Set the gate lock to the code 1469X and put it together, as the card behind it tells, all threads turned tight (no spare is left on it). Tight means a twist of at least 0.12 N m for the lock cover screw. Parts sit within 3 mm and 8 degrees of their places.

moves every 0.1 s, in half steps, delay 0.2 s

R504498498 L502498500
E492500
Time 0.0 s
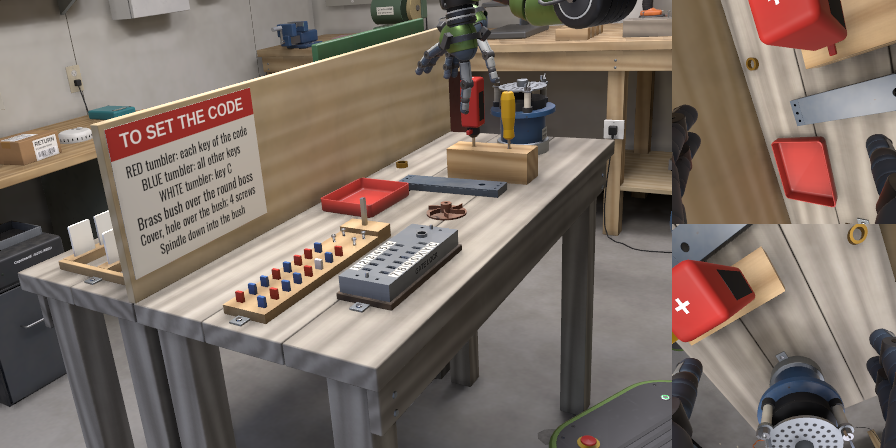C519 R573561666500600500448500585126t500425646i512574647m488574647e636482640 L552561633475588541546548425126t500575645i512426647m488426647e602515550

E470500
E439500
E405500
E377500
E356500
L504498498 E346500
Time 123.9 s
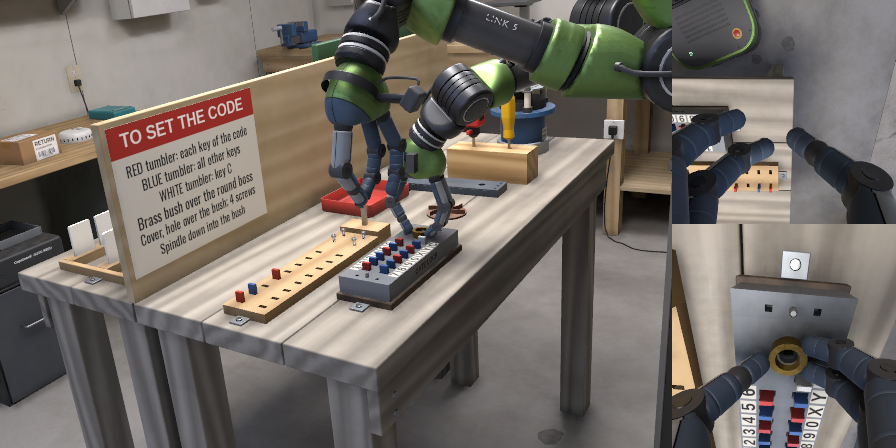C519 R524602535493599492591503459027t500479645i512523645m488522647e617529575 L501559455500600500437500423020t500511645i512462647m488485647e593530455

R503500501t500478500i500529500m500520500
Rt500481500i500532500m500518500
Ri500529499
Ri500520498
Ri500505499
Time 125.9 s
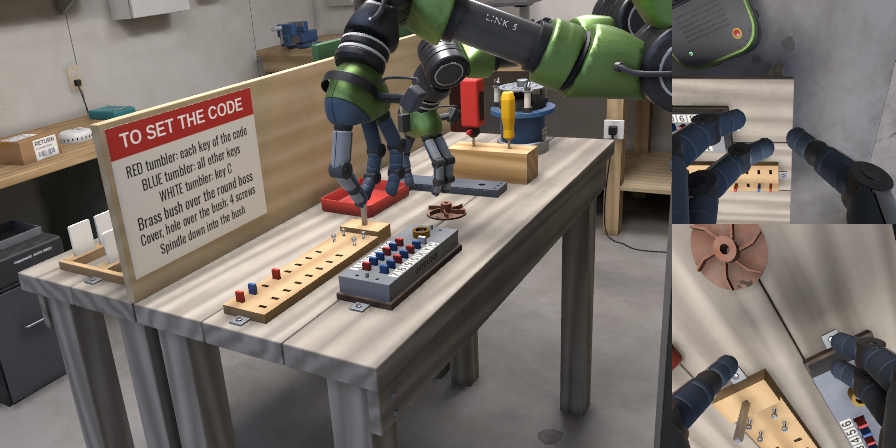C519 R532593573501600495543495410073t500455645i512544647m488544647e625528568 L501559455500600500437500423020t500511645i512462647m488485647e593530455

R541518681510588494500
R543516680511590499500
R546512678508592502500
R547510671506588503500
R543512648505578504500
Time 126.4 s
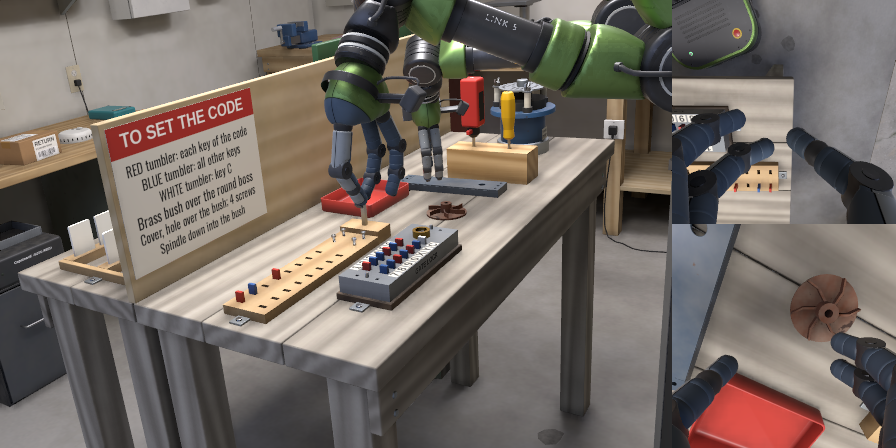C519 R541596611502600498479499402073t500455645i512544647m488544647e616530560 L501559455500600500437500423020t500511645i512462647m488485647e593530455

R537518617505562504500
R525528576504542502500
R514534540
R507526517
hold
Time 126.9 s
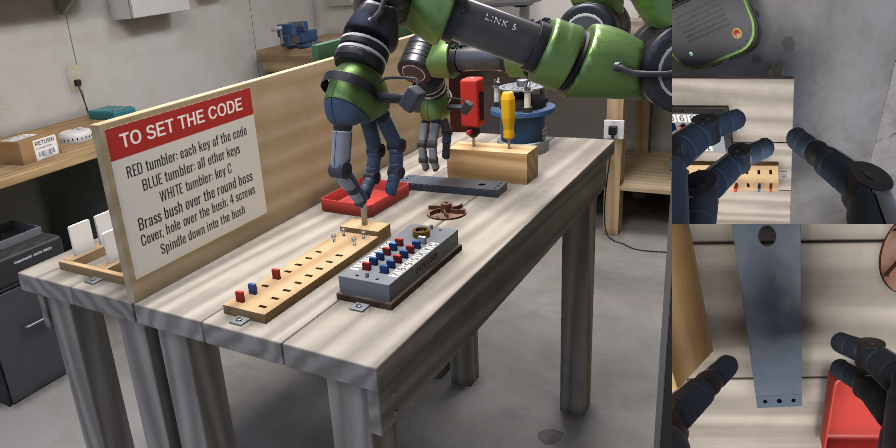C519 R546600629500600499447500415073t500455645i512544647m488544647e605531562 L501559455500600500437500423020t500511645i512462647m488485647e593530455

hold
hold
hold
R502522499
R501544502
R501560502
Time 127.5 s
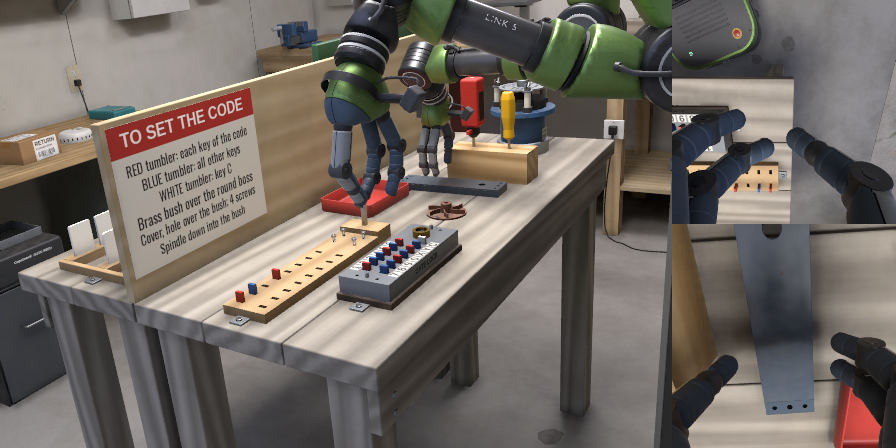C519 R547602630500600500447500415073t500455645i512544647m488544647e605531563 L501559455500600500437500423020t500511645i512462647m488485647e593530455

R501560502
R502542499
R503524498
hold
R502502499
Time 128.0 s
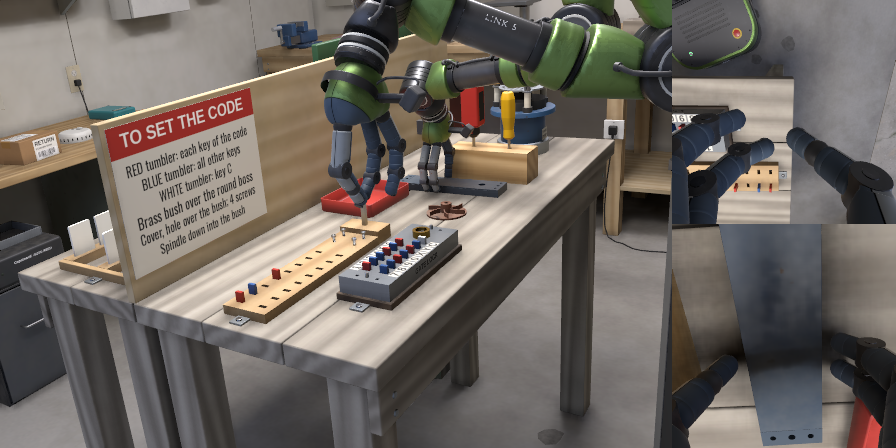C519 R547612630500600500447500415073t500455645i512544647m488544647e603531564 L501559455500600500437500423020t500511645i512462647m488485647e593530455

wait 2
Rt500504500i500496500m500496500
Rt500505500i500495500m500495500
Rt500505500i500495500
Rt500505500i500495500m500495500
Rt500505500i500495500m500495500
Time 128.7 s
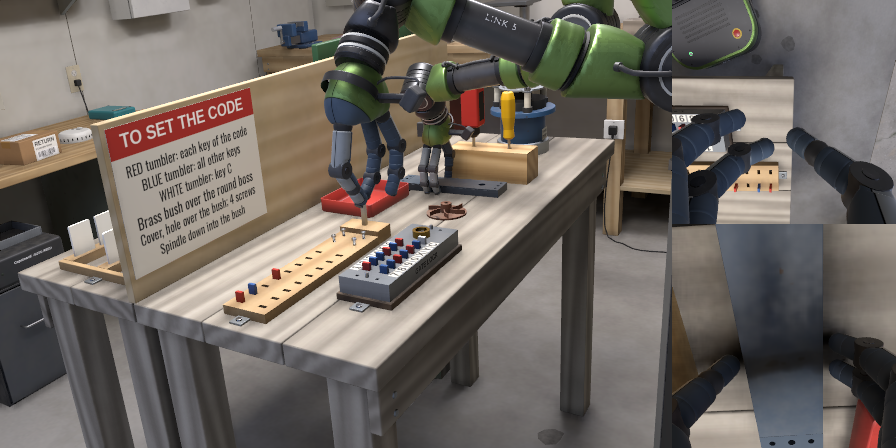C519 R547612630500600500447500415066t500458645i512541647m488541647e602531564 L501559455500600500437500423020t500511645i512462647m488485647e593530455

Rt500505500i500495500m500495500
Rt500505500i500495500m500495500
Rt500500501i500495500m500495500
Rt500499500i500500499m500495500
Rt500518496i500487498m500487498
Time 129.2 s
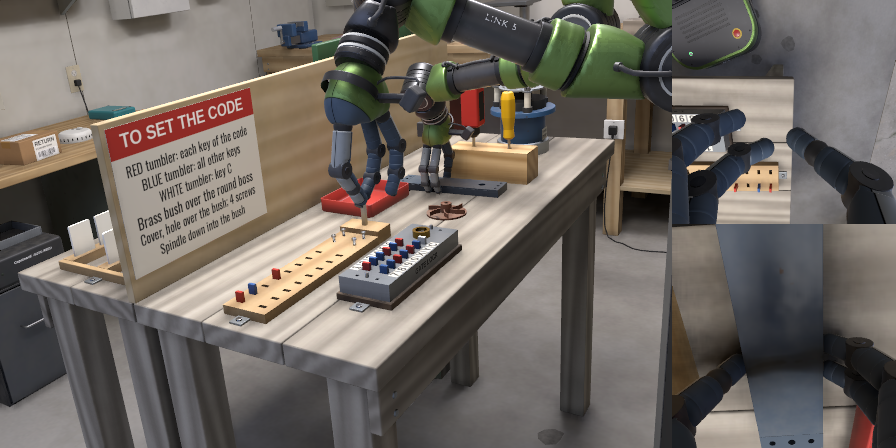C519 R546612630500600500447500415056t500462646i512535647m488535647e602531564 L501559455500600500437500423020t500511645i512462647m488485647e593530455

Rt500537487i500474493m500475493
Rt500548476i500463487m500464487
Rt500545478
Rt500545478i500461486m500462486
R502496499t500544479
R502486499
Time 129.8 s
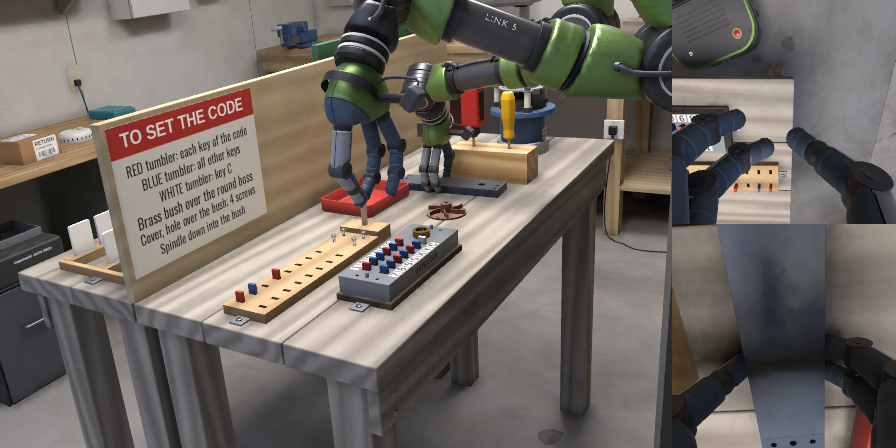C519 R547612630500600500447500415051t500467644i512535646m488535647e602531564 L501559455500600500437500423020t500511645i512462647m488485647e593530455

R502472499
R502458499
R502452499
R502460499
hold
hold
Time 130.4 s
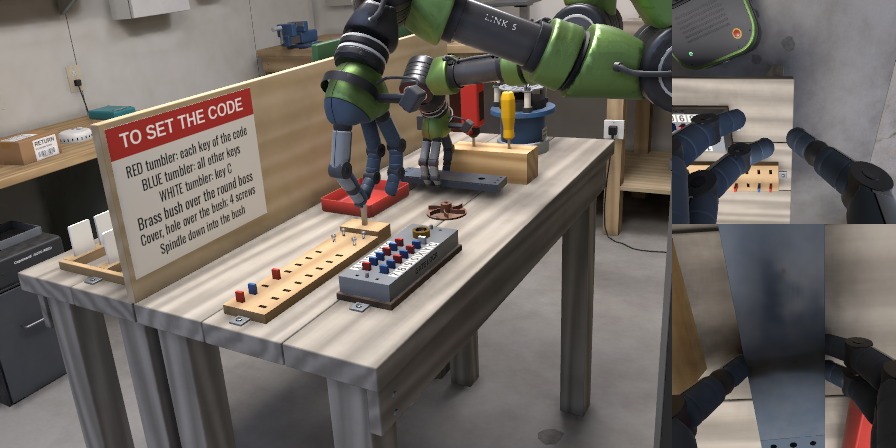C519 R547607630500600500447500415051t500467644i512535646m488535647e604531563 L501559455500600500437500423020t500511645i512462647m488485647e593530455

hold
hold
R497476495502502499500
R491454484
R484430461502498499500
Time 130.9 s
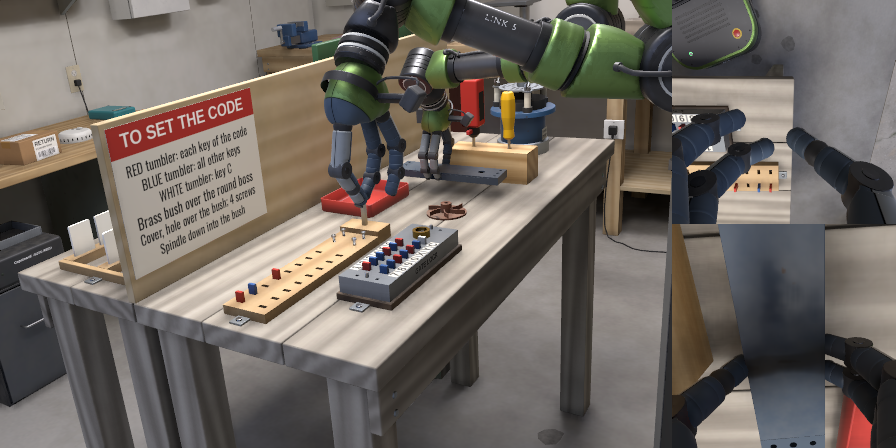C519 R546604629500600500446500416051t500467644i512535646m488535647e604531563 L501559455500600500437500423020t500511645i512462647m488485647e593530455

R480418429502490499500
R478424393502476499500
R475434363500462500500
R473452343498450501500
R471462332497442502500
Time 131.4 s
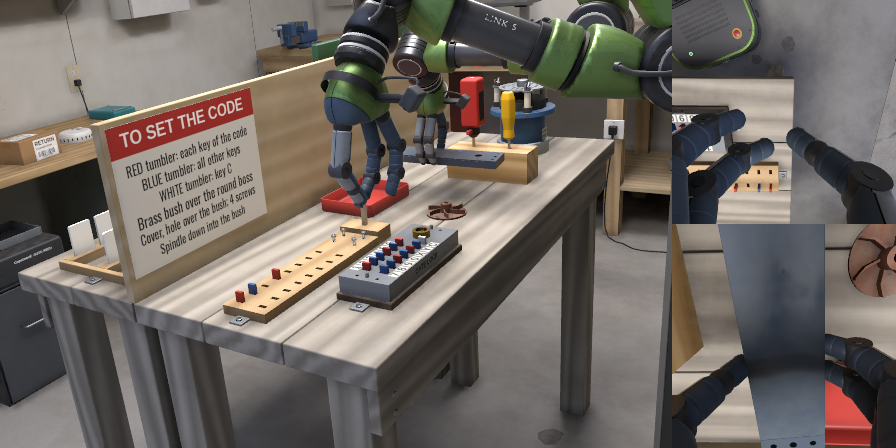C519 R541590613501600502457502410051t500467644i512535646m488535647e611531561 L501559455500600500437500423020t500511645i512462647m488485647e593530455

R467472328496436500500
R464476327496434500500
R458480328496432500500
R455484328496430500500
R452488327495428498500
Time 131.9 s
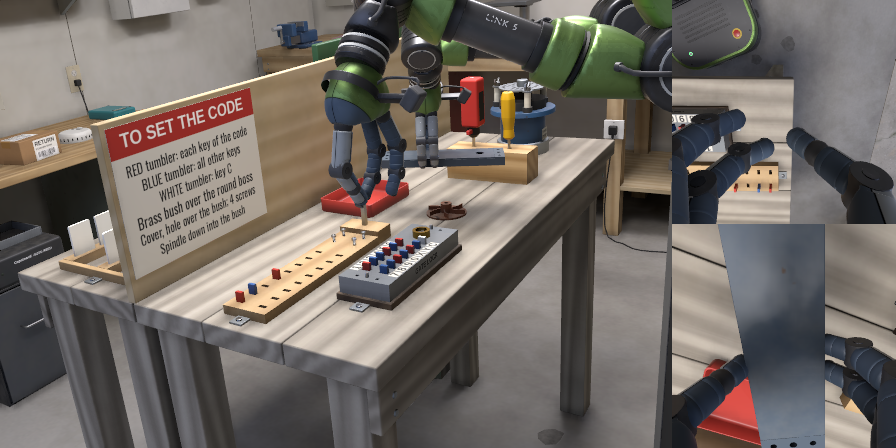C519 R535585584500600502493502400051t500467644i512535646m488535647e620529566 L501559455500600500437500423020t500511645i512462647m488485647e593530455

R451492325495426498500
R456500325496424498500
R458508324497424499500
R462514324497424499500
R467520325497426499500
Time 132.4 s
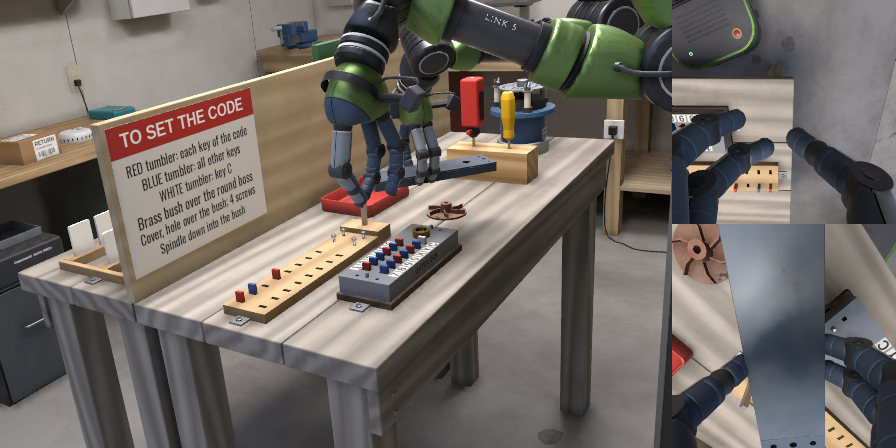C519 R525584551501600500540500409051t500467644i512535646m488535647e611531570 L501559455500600500437500423020t500511645i512462647m488485647e593530455

R470520330498430497500
R474520340498436497500
R476522364498448497500
R481526394498460497500
R489534432498474497500
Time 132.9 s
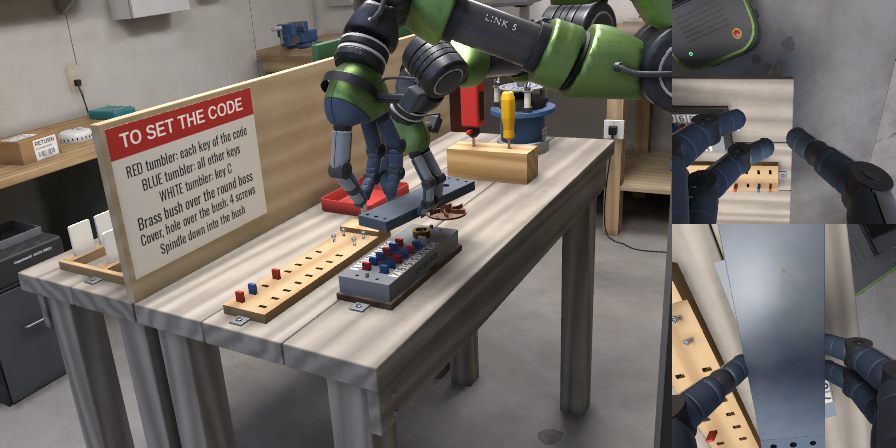C519 R519588520502600501576499435051t500467644i512535646m488535647e598531563 L501559455500600500437500423020t500511645i512462647m488485647e593530455

R495536464
R498528485
hold
hold
R503500501
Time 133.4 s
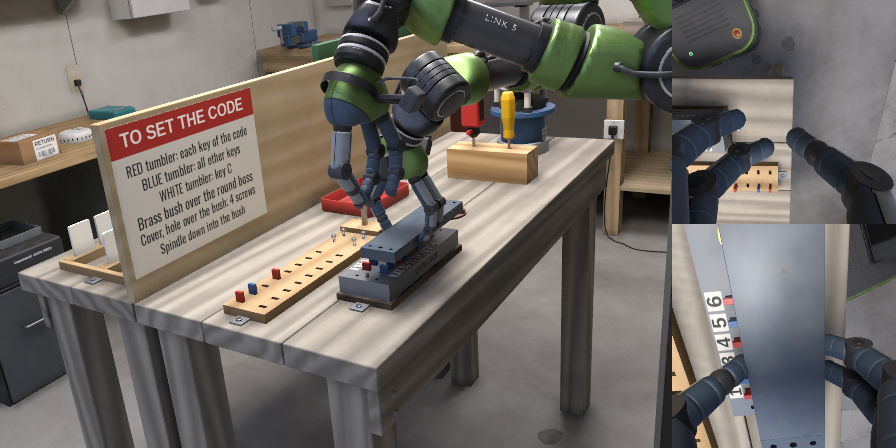C519 R517594511504600500583497444051t500467644i512535646m488535647e593531559 L501559455500600500437500423020t500511645i512462647m488485647e593530455

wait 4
R504498502
hold
hold
hold
R492502507
R482506513
